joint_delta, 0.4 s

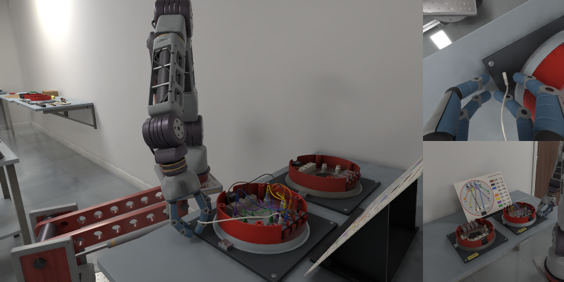R joints 113 21 122 22 37 -128, 193 -443 19, 19 -13 -97, 98 -3 20, 40, tips 18 -13 146, 18 43 147, -18 8 147, -18 -13 147. Torso joints 285. Base. Camera 23 -1037 414, 34 90 -27, 93 -36 -2

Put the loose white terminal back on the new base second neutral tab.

R500500500500500500482t500500500i500482501m500500500r500500500 B500500500
